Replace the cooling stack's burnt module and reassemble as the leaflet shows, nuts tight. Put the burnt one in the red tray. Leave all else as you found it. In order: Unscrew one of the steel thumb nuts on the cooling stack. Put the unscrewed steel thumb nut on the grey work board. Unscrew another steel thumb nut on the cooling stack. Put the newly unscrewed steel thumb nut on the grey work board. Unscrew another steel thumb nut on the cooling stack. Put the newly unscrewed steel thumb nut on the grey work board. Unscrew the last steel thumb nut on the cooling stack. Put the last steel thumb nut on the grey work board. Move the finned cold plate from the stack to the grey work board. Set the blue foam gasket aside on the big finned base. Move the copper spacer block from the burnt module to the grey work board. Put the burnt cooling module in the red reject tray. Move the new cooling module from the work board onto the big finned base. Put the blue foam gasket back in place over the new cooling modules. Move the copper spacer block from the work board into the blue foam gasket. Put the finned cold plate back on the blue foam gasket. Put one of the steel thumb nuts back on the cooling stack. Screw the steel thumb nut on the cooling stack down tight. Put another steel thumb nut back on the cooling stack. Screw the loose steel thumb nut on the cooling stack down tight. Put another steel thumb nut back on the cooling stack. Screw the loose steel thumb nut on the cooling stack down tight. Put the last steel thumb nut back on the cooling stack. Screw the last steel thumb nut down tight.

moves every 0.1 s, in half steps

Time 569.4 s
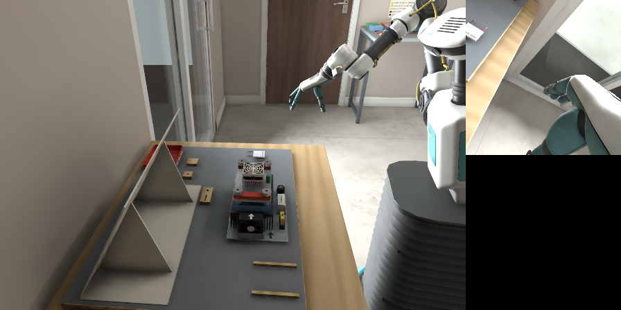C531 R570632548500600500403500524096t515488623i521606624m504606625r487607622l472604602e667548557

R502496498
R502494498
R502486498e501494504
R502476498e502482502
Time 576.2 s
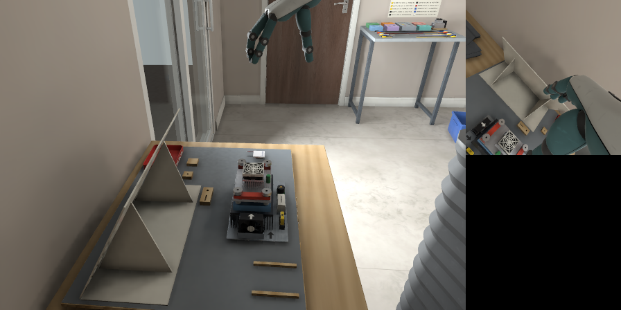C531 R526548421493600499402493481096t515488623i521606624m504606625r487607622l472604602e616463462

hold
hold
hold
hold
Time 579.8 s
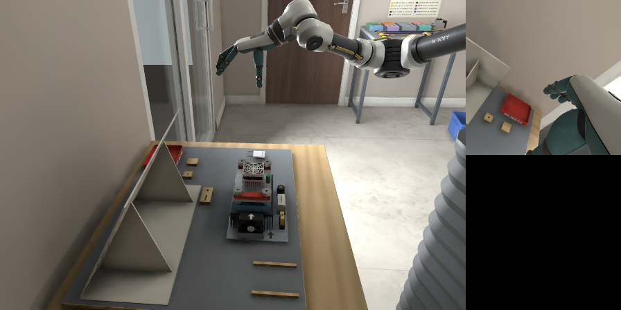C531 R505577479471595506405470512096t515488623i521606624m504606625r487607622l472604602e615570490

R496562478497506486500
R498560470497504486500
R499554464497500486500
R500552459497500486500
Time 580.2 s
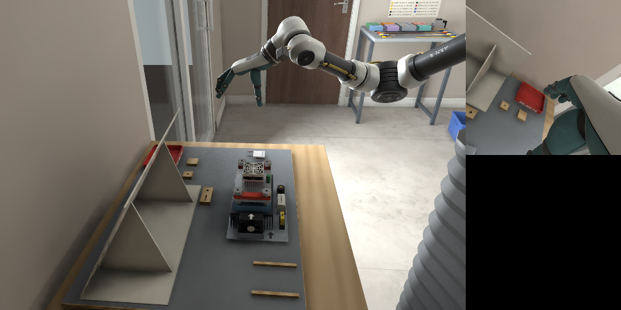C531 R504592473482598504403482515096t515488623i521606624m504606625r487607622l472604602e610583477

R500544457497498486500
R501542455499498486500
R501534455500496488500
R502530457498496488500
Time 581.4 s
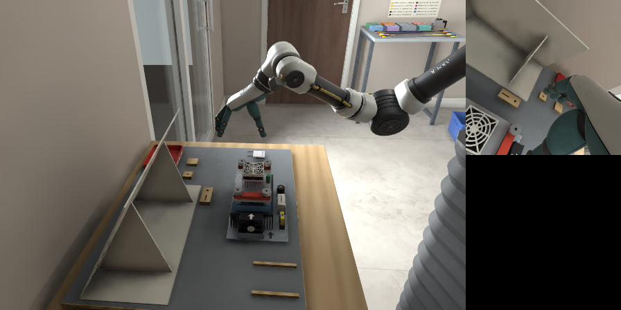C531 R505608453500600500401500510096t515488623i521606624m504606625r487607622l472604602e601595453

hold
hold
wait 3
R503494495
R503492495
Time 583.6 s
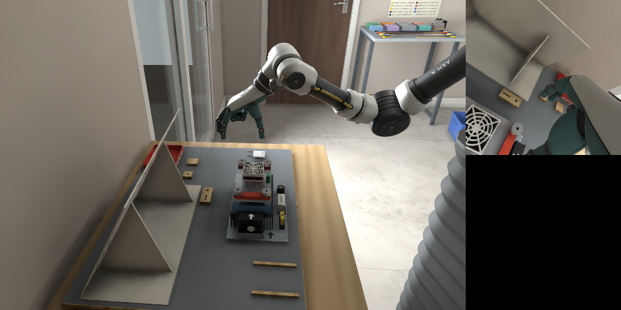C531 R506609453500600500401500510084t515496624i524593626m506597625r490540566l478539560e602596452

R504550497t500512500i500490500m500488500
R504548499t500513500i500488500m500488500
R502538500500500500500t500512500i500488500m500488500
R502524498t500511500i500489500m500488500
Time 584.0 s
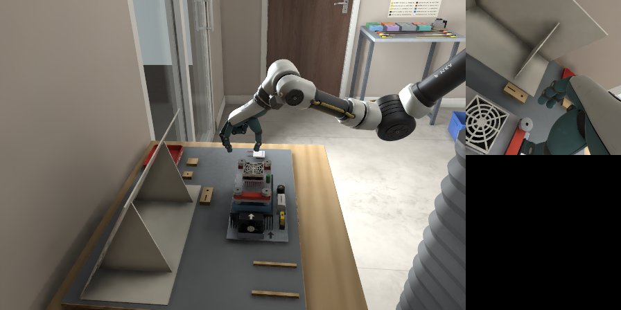C531 R506619453500600500401500510056t515511624i524580626m506583625r490540566l479539560e605598451

Rt500510500i500489500m500488500
Rt500510500i500495500m500489500
Rt500508500i500495500m500495500
Rt500503500i500498500m500497500
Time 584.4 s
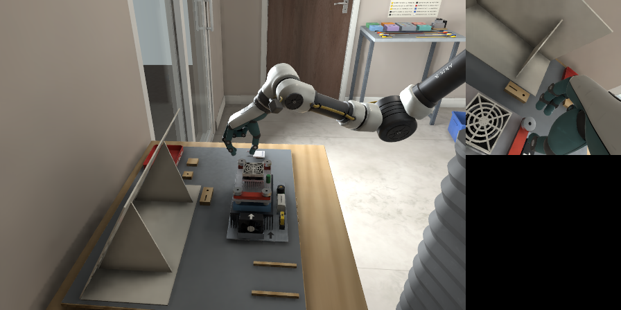C531 R506621453500600500401500510033t515522624i524571626m506570625r490540566l479539560e606599451

Rt500499500
R502508500t501513497i499492498m500492498r500500498l500500498
R502526498t500508499i499496499m500496499r500500499l500500499
R502536498t500501500i500501500m500501500r500500501
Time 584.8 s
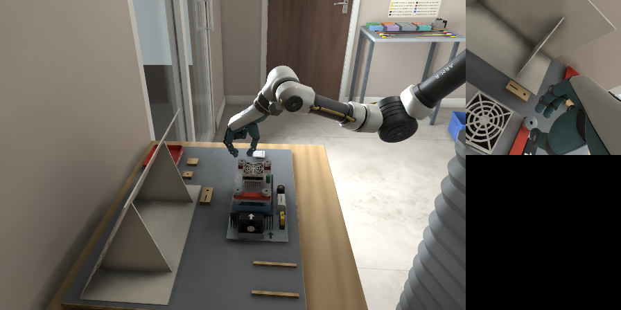C531 R506624453500600500401500510019t516531623i523564624m506565624r490540565l478539559e606599450

R502532498t499494501r500500501l500500501
R502520498502498500500
hold
Ri500501500
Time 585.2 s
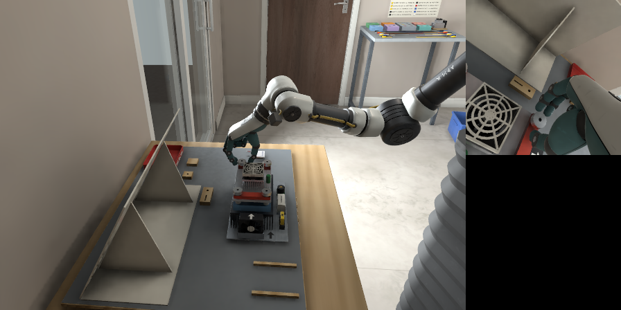C531 R506629453501600500400501509028t515525624i524568625m506569625r490540566l478539560e607600449

Rl501500500
hold
Rt500504500i500494500m500495500
Rt500508500i500491500
R502498500498498500500t500504500i500495500
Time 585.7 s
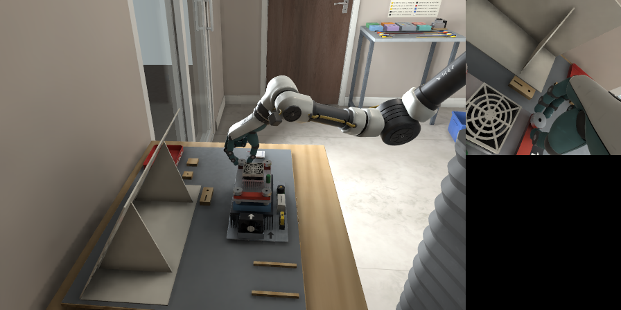C531 R506629453501600500400500509022t515528624i524564625m506566625r490540566l479539560e607600449

R502498500498496500500t500503500i500499500m500495500
R504498499500496500500t500498500i500501500m500495500
R504496497500496502500t501501500i500498500m501500500
R502496498500474500500t501507498i499495498m500498498r500500499l500500499
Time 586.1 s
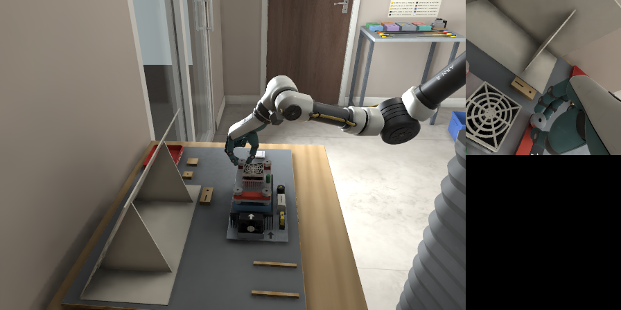C531 R506629453500600500400500505019t515530624i524564626m506563626r490540566l479539560e608600450

R502496498500436500500t501512497i499492498m500496497r500500497l500500497
R502496500500408500500t501513496i499492497m500494497
R504496499500400500500i499492498r500500497
R504494499498400500500i499491498m500495499r500500497l501501498
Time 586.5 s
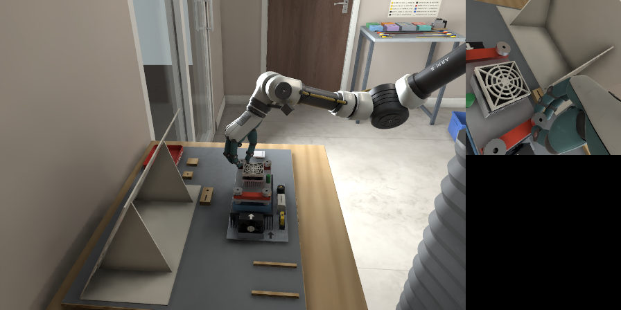C531 R506629453501600501417501444015t515532623i524563625m507562624r490540563l479539557e604593459

R504494497498402500500l501501498
R504496497498402500500r500500497l501501498
R504494497498428500500r500501497l500500498
R504494497498466500500
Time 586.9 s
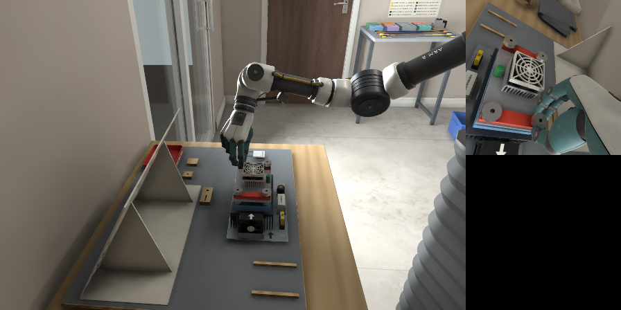C531 R505629453500600500460500408015t515532624i524562626m506562625r490540559l479540554e590583457

Rr500501497l500500498
hold
Rt501511497i498493498m500496498
R505496497502502500500t501505499i499497499m500498499r500501500
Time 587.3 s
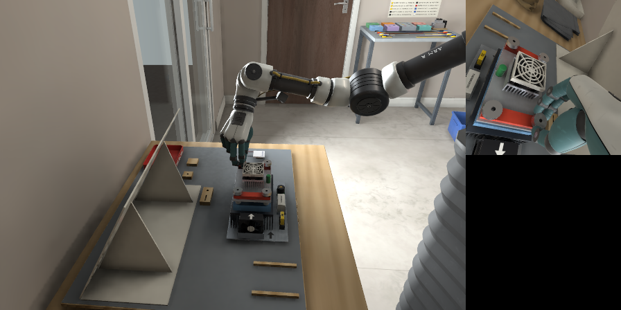C531 R505629453500600499462499408015t515532624i524562626m506562625r490541557l479540552e589582457

R505496497502506500500t500499500i500501500m500501500r500500501l500500501
R504496499502532500500t500497500i501503500m500502500
R504496499500568500500m500502500
R504496499500590500500
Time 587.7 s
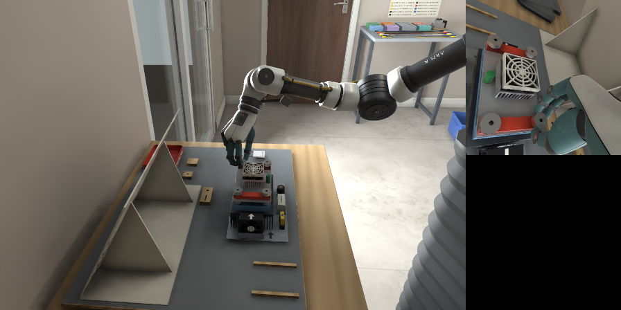C531 R506629453501600500434501425021t515529624i525565626m506565625r490541558l478540553e595587459

R504496499500598502500t501501500
R502496498500598502500
R501496496500600502500
R499496496500602500500i499499500
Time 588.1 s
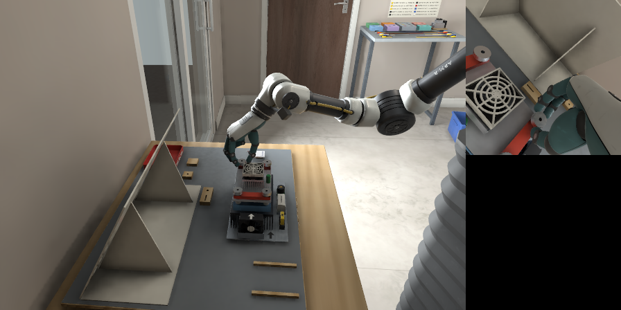C531 R506629453500600499401500487021t515530624i525566626m506565625r490541558l478540553e607597456

R500498498502604500500
R502498498502608500500
R502496498502608500500
R502496498502608500500
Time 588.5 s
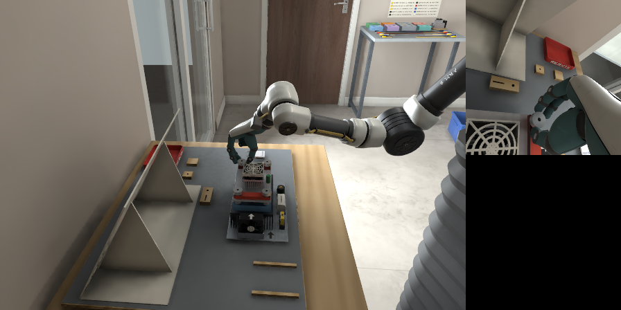C531 R506629453500600499419501559020t515530624i524565626m506565625r490541558l478540553e605602439

R499496496504610499500
R499496496504596497500
R501494496502556498500t500501500
R502494498502520500500
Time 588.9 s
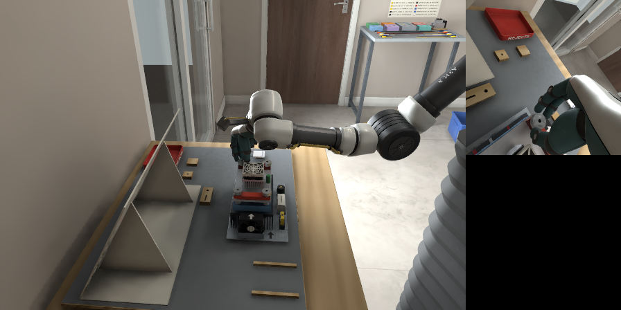C531 R505629453500600500462500592021t515529624i524565626m506565625r490541558l478540553e595597426

R504496499
Rt500501499
hold
Rt500499500i500496499m500498500r500499505l501499504
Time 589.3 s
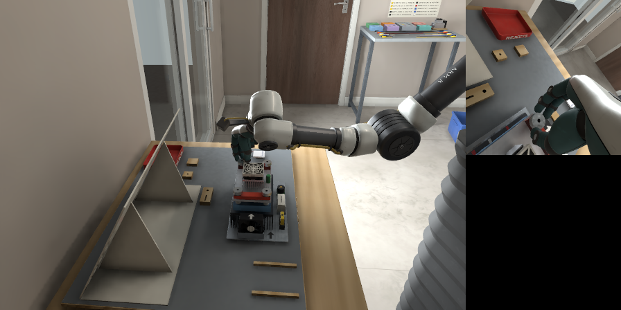C531 R506629453500600500462500593021t515529623i524565626m506565625r490541558l478540553e595597426

R500496498500498500500t500498501i500494500m500496501r500499508l501499506
R500496498500496500500i500495500m500496500
R500498498500496500500t500502499i499499499m500500499
R501498496500494500500t501508498i499497498m500499498r500501498l500500499
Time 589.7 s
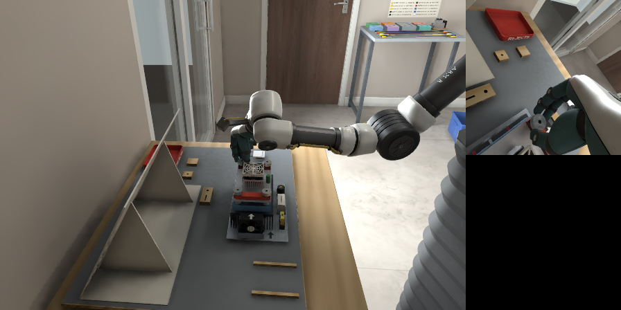C531 R505629453500600500460500592018t515528624i524562625m506562625r490540566l479539559e595597426

R501496496500466500500t501506499i499498499m500500499r500500497l500500497
R502496498500426500500t501505499i500496499m500498499
R502496500500400500500t501505499i499495499m500497499r500500497l500500498
R504496499498394500500t500507499m500496499r500500497l501501498
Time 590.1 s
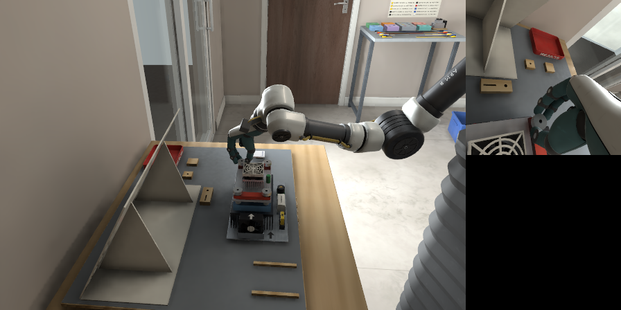C531 R505629452501600500419500558016t516530624i524561625m506561624r490540562l479539556e602601433

R502496500498392500500t499508498i499495498l501501498
R502496500498392500500t499509498i499494498m500496499r500500497l501501498
R502496498498394500500t499511497i499493498m500495498l500500498
R504496497498396500500r500501497l500500498
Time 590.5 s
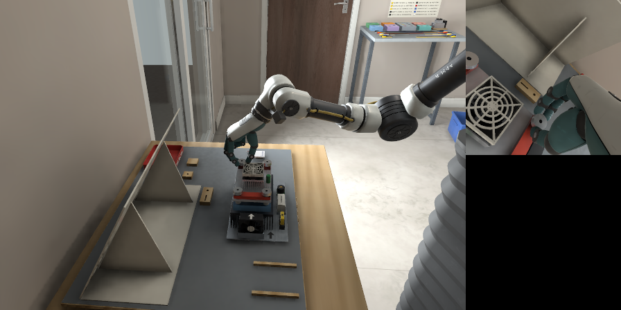C531 R505629452501600501401501485015t516531624i524561625m506561624r491540559l479540553e607599452

R502496500498400500500l500500498
R502496500498400500500i499494498l500501498
R502496500498402500500r499501499
R502496500498404500500
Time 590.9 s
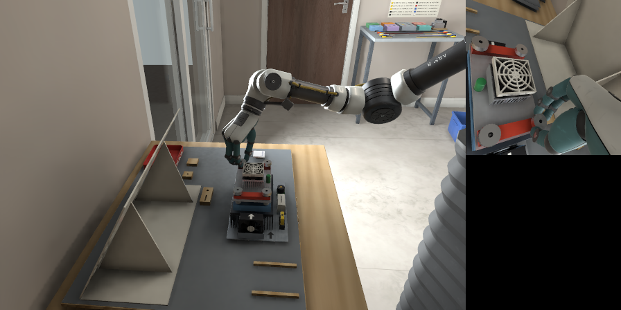C531 R505629452500600501435501424015t516531624i524561625m506561624r490541557l479541551e599589459

R502496500498414500500
R502496500498446500500t499511497r500501499
hold
hold
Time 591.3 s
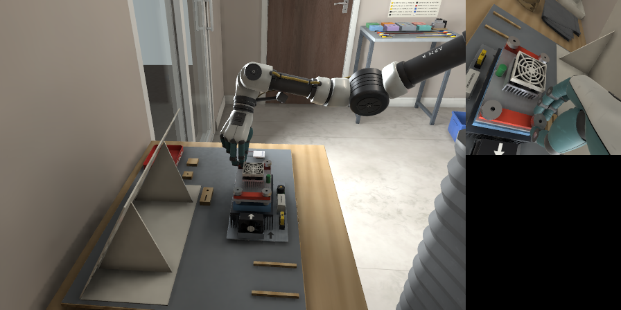C531 R505629453499600500463500407015t516531624i524561625m506561624r490542556l479541551e588582456

R504496499t498510497r500501500
R504496497500502498500t499505499i499497499m500498499
R502496500502510498500t500499500i500501500m500500499r500499500
R502496500502542500500t500497500i500503500m500502500r500499500
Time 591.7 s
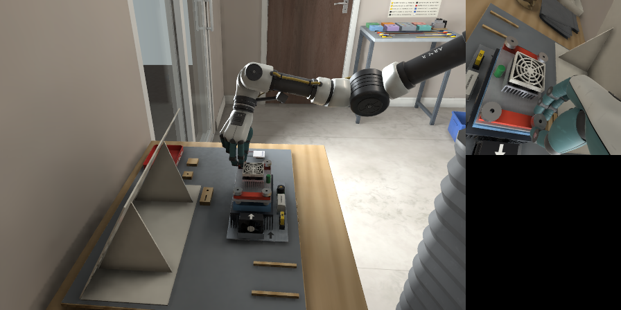C531 R505629453501600500457501410017t516529624i524562625m506562624r490542556l479541551e589582456

R504496499500576500500m500502500
R506496499500594500500t500499500
R504496497500598500500t500501500
R501498496500600502500
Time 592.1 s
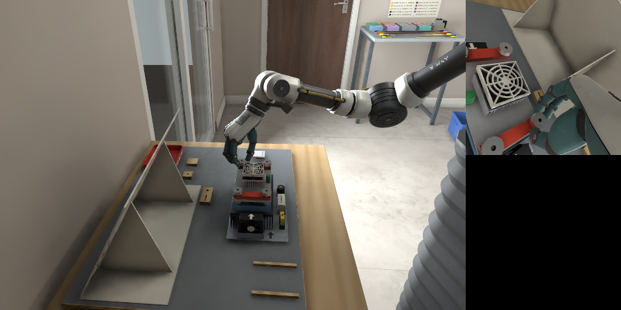C531 R505629453501600500414501448021t516528624i524564625m506564624r490542556l479541551e603592459

R501498496500602502500
R501498496500602500500
R502498498500606500500
R500498498502608500500
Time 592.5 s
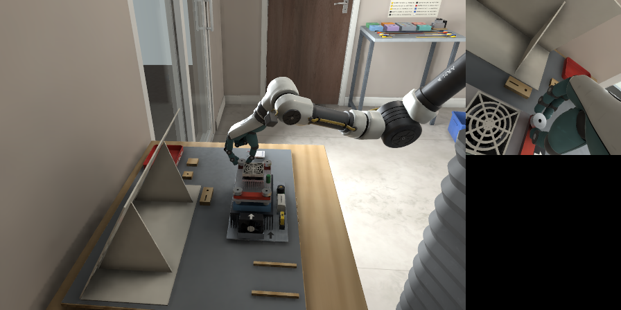C531 R505629453500600499404500530020t516529624i524564625m506564624r490542556l479541551e607601447

R502498498502608498500
R501498496502608498500
R501498496502610498500t501500500
R501496496504586497500
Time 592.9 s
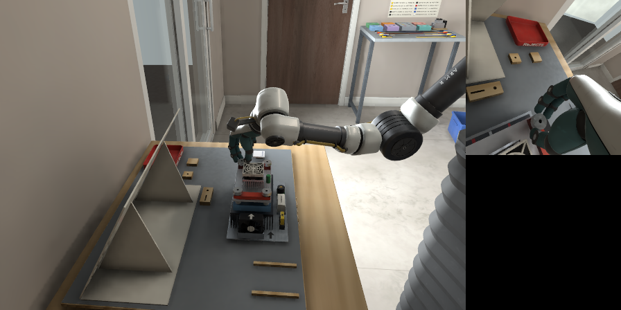C531 R505629453499600499451500587020t516528624i524564625m506564624r490542556l479541551e598599429

R502496498504544497500
hold
hold
R504494497500500500500
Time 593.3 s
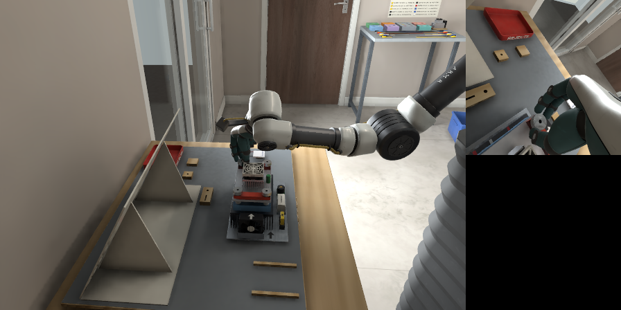C531 R505629453500600500461500592021t517528624i524564625m506564624r490542556l479541551e594597426

Rt498505500i500496500m500497501r500499510l500498509
R501496496500496500500
R502498498t499502500i500496500m500496501
R502498500500494500500t500504499i499499500m500499499r500500502l500500502
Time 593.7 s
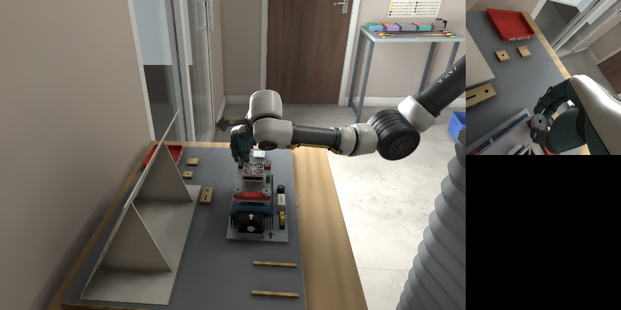C531 R505629453500600500460500591017t515530625i524561626m506562626r490541566l478539560e594597426

R504498499500472500500t501509497i499497499m500497498r500500498l501500498
R504498497500434500500t502515495i499495498m500495497r500500497
R502498500500406500500l501500497
R502496500498394500500t501514496i499493498m500493497r500500497l501500497
